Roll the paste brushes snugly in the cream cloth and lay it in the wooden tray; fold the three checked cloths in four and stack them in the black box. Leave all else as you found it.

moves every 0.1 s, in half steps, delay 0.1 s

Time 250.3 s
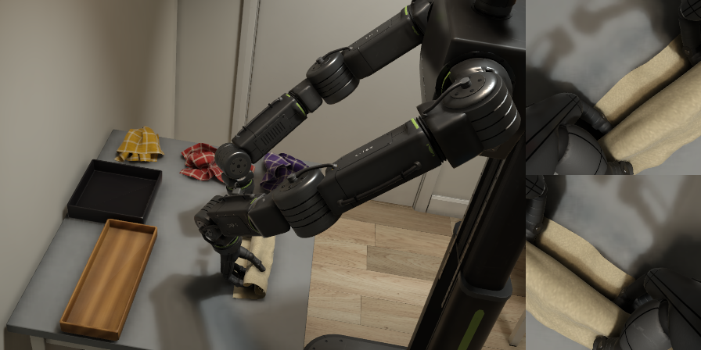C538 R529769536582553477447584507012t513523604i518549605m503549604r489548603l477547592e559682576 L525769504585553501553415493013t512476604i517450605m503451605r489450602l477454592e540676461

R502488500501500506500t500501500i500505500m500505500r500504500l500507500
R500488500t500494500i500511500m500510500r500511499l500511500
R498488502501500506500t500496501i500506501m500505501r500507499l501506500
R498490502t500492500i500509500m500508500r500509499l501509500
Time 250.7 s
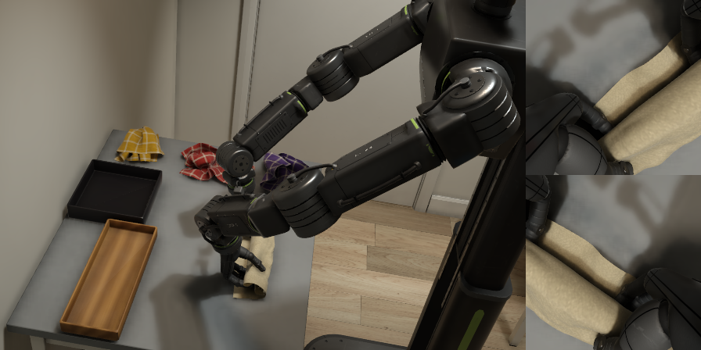C538 R529767536580555478445583507019t513524604i518555605m503555605r489554603l477555592e560682579 L525769505585553501553416493013t513476604i517450605m503451605r489451602l477454592e540676460

R498490502499500506500t500498500i500502500m500504501r500502500l500504500 Lr500502499
R498490502501500510500t500493500i500506500m500507500r500506500l500508500
R496488502501500512500t500498500i500501500m500502500r500502500l500503500
R496488500502500516500t500493500i500506500m500506500r500507500l500507499
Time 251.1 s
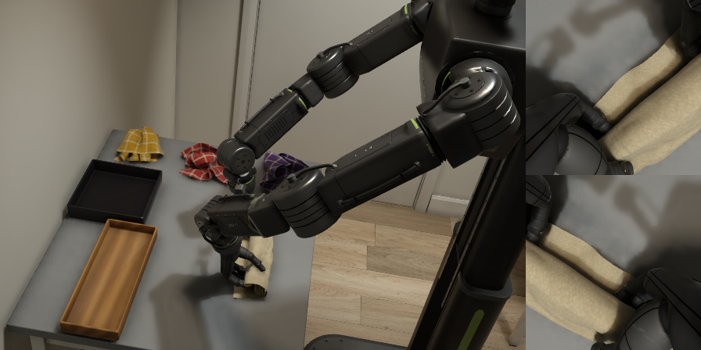C538 R528766536579557478443582507031t513518604i518562605m503562605r489561602l477563592e560682582 L525769505585553501553416493013t513476604i517450605m503451605r489451602l477454592e540676460

R496490500502500516500t500498500i500502500m500501500r500502500l500502499
R496490500502500518500t500493500i499508500m500506500r500507500l500506500
R498490502502500518500t500498500i499503500m500502500r500502500l500502500e499492528
R498492502502500518500t500493500i500507500m500507500r500507500l500506500
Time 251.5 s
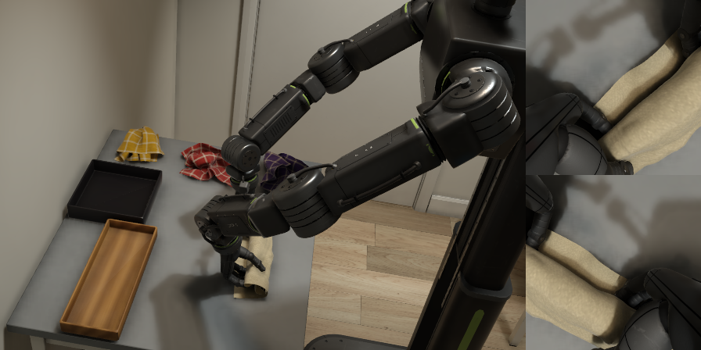C538 R527765536573565479435576508043t512512605i518569606m503567605r489568602l477570592e561681586 L525769505585553501553416493013t513476604i517450605m503451605r489451602l477454592e540676460

R500494502502500518500t500497500i500501500m500503500r500502500l500502500
R504496500504500524500t500492500i500505500m500507500r500507500l500505499
R508496499505500535500t500497500i500501500m500502500r500503500l500502499
R514498497504500541500t500493500i500506500m500506500r500507500l500506498
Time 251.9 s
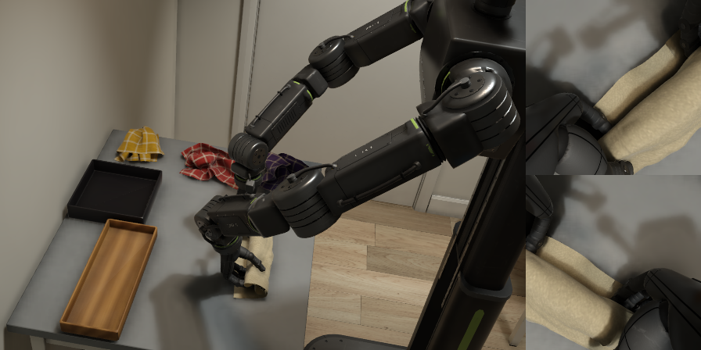C538 R526764536566573480428568509055t512506605i517574606m503573605r489573602l477575592e561680591 L525769505585553501553415493013t513476604i517450605m503451605r489451602l477454592e539676460

R516498498504500545500t500497500i500503500m500503500r500503500l500503499
R518500498504500545500t500494500i500505500m500506500r500505500l500505498
R519502496505500547500
R517504496506500545500
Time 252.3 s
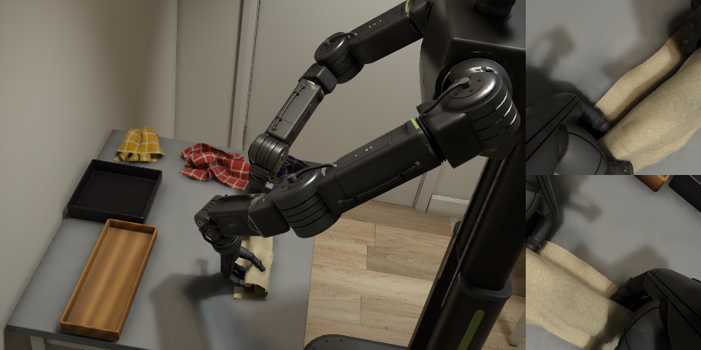C538 R527765536550585482415552511065t512501605i517579606m503578605r489579602l476580590e566681597 L525769505585553501553416493013t513476604i517450605m503451605r489451602l477454592e539676460

R514506497504500543500
R512508497504500541500e531518509
R510510499504500539500e530520505
R510510499504500539500e530522501
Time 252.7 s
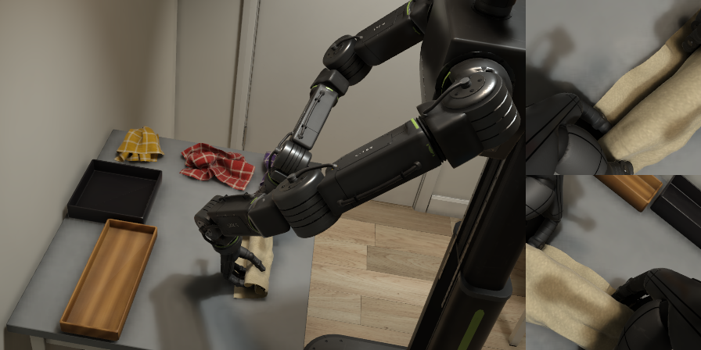C538 R529766536526595485405528512072t512497605i517581606m503582605r489582602l476582589e571684600 L525769505585553501553415493013t513476604i517450605m503451605r489451602l477454592e540676461

R510510499504500539500t500501500i500499500m500499500r501499500l500499501e534524497
R510506497504500541500t500504501r501495500l500496502e537524496
R510504497504500541500t500501500m500498500r500499500l500499501e537524492
R510504497506500541500t500501500m500499500r500496500l500497501e535524489
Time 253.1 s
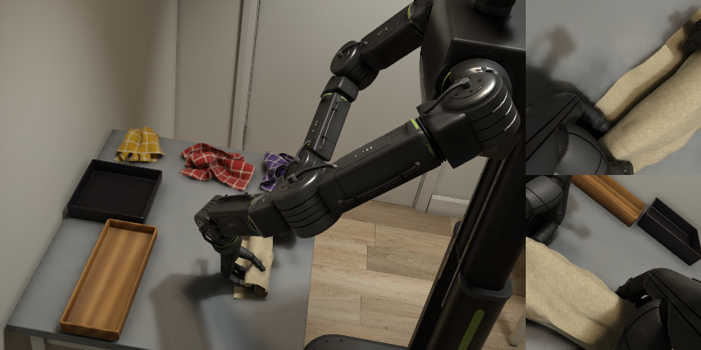C538 R529768536505599487401507512070t512498605i517581606m503581605r490580602l476581589e577687600 L525769505585553501553415493013t513476604i517450605m503451605r489451602l477454592e539676460

R508504499506500541500t500505500i500498500m500499500e533524487
R508504499506500541500t500502500i500497500m500497500r500499500l500501500e532522485
R508502499504500539500t500502500i500499500m500498500r500498500l500501500e528520485
R506502499503500528500t500499500r500501500l500503499
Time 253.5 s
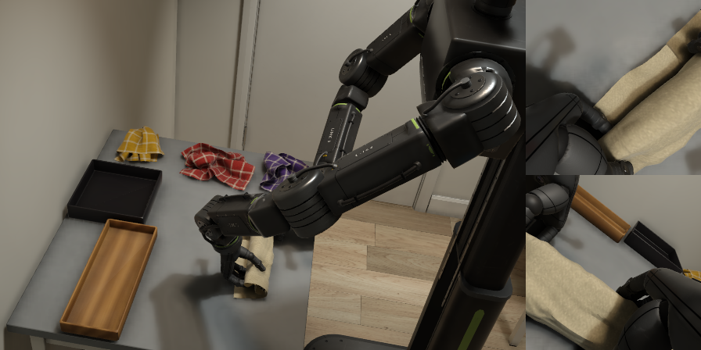C538 R530769536484598490402485512064t512502605i517579606m503579605r490577602l477576591e582691599 L525769505585553501553415493013t513476604i517450605m503451605r489451602l477454592e540676461

Rt500501500i500499500r500497500l500498501
Rt500506500i500497500m500498500
R502498500500500504500t501511500i500494500m500497500
R502498500t500499500i500501500m500499500r500500499l500501500
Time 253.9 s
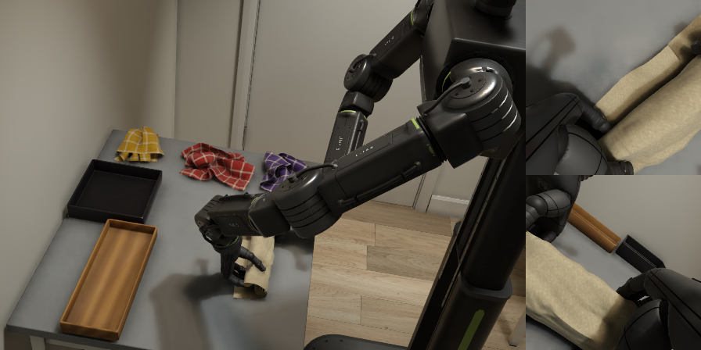C538 R530769536472596491404473512061t512503605i517577606m503578605r490576602l477576591e585693597 L525769505585553501553416493013t513476604i517450605m503451605r489451602l477454592e540676461

Rt500494500i500502500m500501500r500503500l500504499
hold
Rr500503500
Rt500499499r500501500
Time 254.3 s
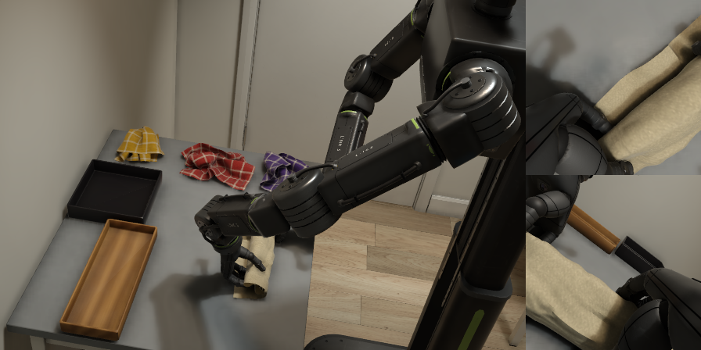C538 R530769536471595491405472512062t513502605i517577606m503577605r490578602l477578591e585693597 L525769505585553501553416493013t513476604i517450605m503451605r489451602l477454592e540676461

Ri500499500m500497500r500498500l500493501
R500500500t500505500i500493500m500492500r500492500l500487502
R498500500t500511500i500490500m500488500r500488500l500485501
Rt500512500i500490500m500488500r500488500l500487500
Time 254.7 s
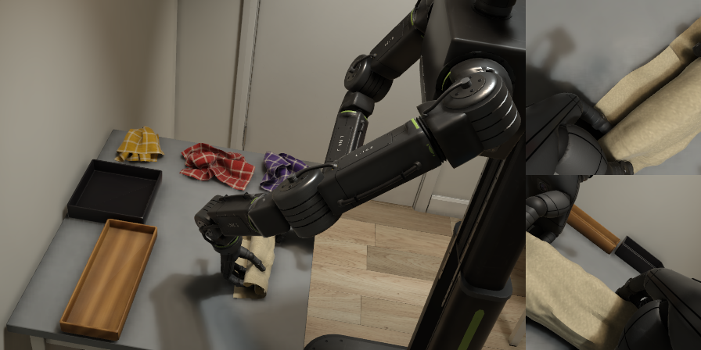C538 R530769536471595491405472512056t513504605i517573606m503572605r490574602l477569592e585693597 L525769505585553501553415493013t513476604i517450605m503451605r489451602l477454592e540676461

R498500500t500510500i500489500m500488500r500488500l500489500
R498500500t500510500i500488500m500488500r500488500l500489500 Lr501501500
Rt500510500i500487500m500487500r500487500l500495500
Rt500511500m500494500r500494500l501496500
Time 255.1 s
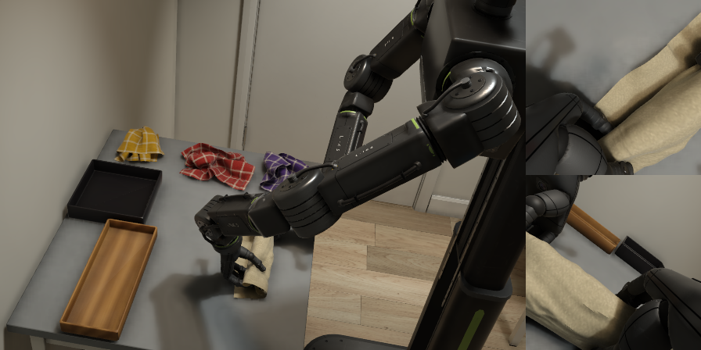C538 R529769536471595491405472512034t512513605i517562606m503559606r489560602l476556592e584693597 L525769505585553501553416493013t513476604i517450605m503451605r489451602l477454592e540676461

Rt500513499i500492499m500495499r500494500
Rt501506499i500493499m500497499r500492500l500493500
Rt501510497i500490497m500494498r500491499l500493500
Rt502512496i500489497m500494498r500492499l500494500
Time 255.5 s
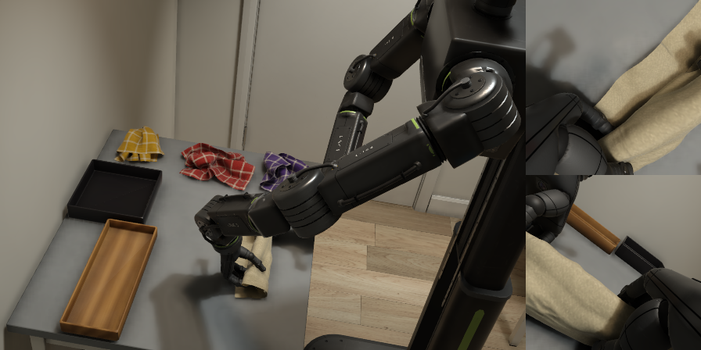C538 R529769536471595491405472512020t512520605i517555606m503551605r489550603l476550592e584693597 L525769505585553501553416493013t512476604i517450605m503451605r490450602l477454592e539676461

Rt501512497
hold
Rt501511498i500492498r501496498
hold
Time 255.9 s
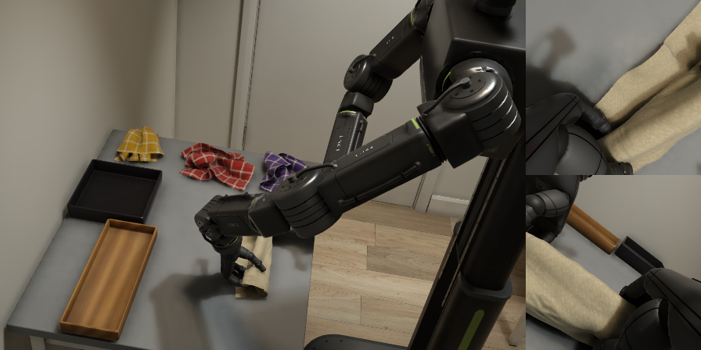C538 R529769536471595491405472512013t512523604i518551605m503548604r489547603l476546592e584693597 L525769505585553501553415493013t512476604i517450605m503451605r490450603l477454592e540676461

Rt501511497m501497500l501499500
Rt501512497i499492498r501497499
hold
Rm500497499r500498499
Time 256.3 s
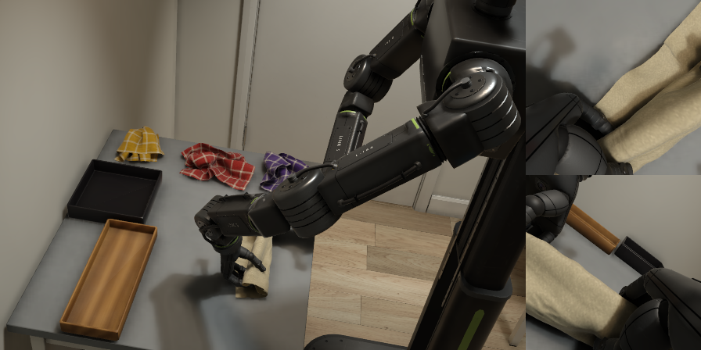C538 R529769536471595491405472512013t513524604i518551606m504547605r490547602l477545592e584693597 L525769505585553501553415493013t512476604i517450605m503451605r490450603l477454592e540676461

Ri500491497l500499499
hold
hold
hold
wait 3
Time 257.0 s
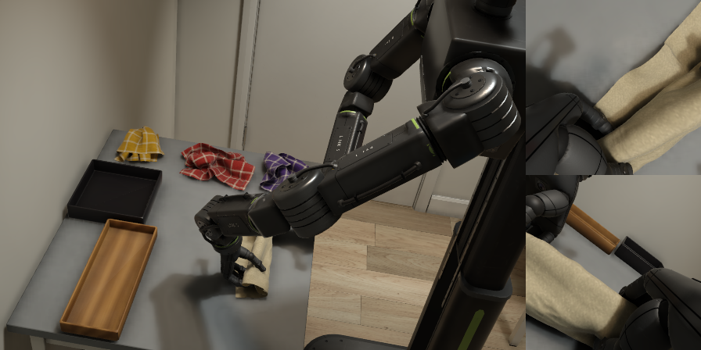C538 R529769536471595491405472512012t513524604i518550605m504547605r489546602l476544591e584693597 L525769505585553501553416493013t512476604i517450605m503451605r490449603l477454592e540676461

hold
hold
hold
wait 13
L502496500t502487497m500502499r500502499
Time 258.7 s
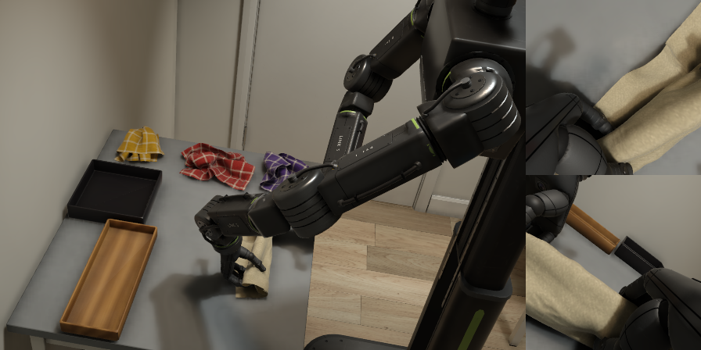C538 R529769536471595491405472512012t513524604i518550605m504547605r489546602l476544591e584693597 L525769505585553501553416493013t512476604i517451605m503451605r490449603l477454592e540676461

L502492500502500502500t501492498i500502499m500499500r500500499l500496500
L502490500502500504500t501500500i501494500m500493500r500494500l500492500
L500488500i501495500m500495500r500495500l500493500
L500488500499500506500t501506500i500490500m500490500r500491500l500491500
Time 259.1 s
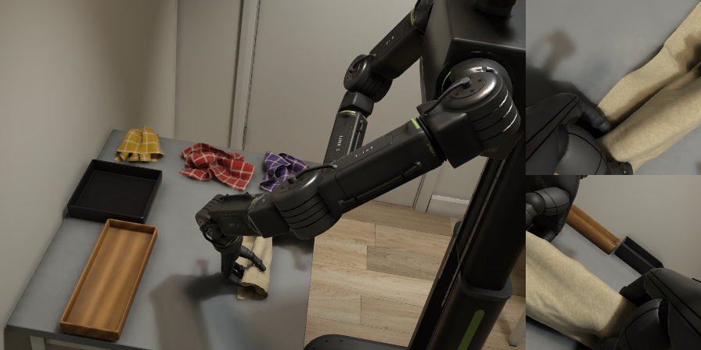C538 R529769536471595491405472512012t513524604i518550605m504547605r489546602l476544591e584693597 L525768505584554501554416493016t512476604i518447605m503447605r490446602l477448592e539675459

L500490500499500506500t500503500i500495500m500495501r500497500
L500490500501500506500t500507500i500492500m500493500r500494500l500491500e491486489
L500492498501500506500t500502500i500498500m500498500r500498500l500495500
L498490500501500508500t500507500i500495500m500494500r500493500l500492500
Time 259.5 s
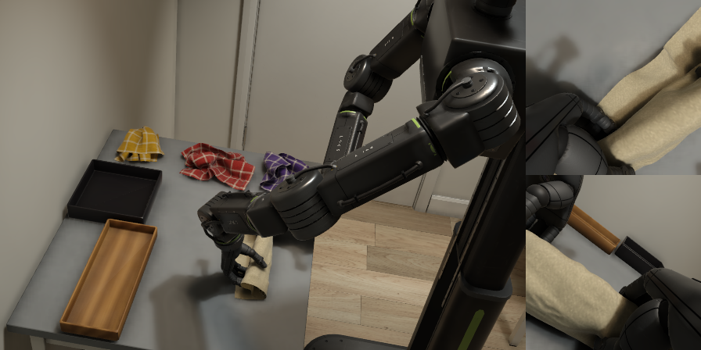C538 R529769536471595491405472512011t513524604i518550605m504547605r489546602l476544591e584693597 L525767505582557501557418492030t512482604i518438605m503439605r490440602l477439592e538674457

L498490500501500512500t500503500i500499500m500498500r500497500l500497500
L496490500503500514500t500507500i500494500m500493500r500493500l500493500
L498490500502500516500t500502500i500498500m500498500r500498500l500498500
L496490502502500516500t500507500i500494500m500494500r500494500l500493500
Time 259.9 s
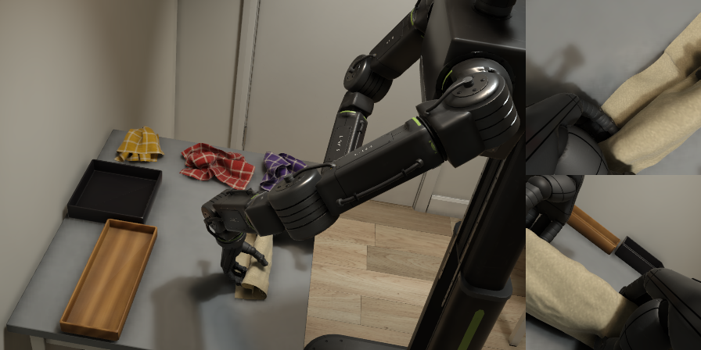C538 R529769536471595491405472512011t513524604i518549605m504547605r489546602l476544591e584693597 L524765505579562502562422492041t512487604i518434605m503433605r490433602l476432592e537671454

L496490502502500518500t500502500i500498500m500499500r500498500l500498500
L498492502502500518500t500507500i500493500m500493500r500493500l501496500
L500494502502500518500t500502500i500498500m500498500r500498500l501499499
L502496500503500526500t500507500i500494500m500493500r500494500l501496499
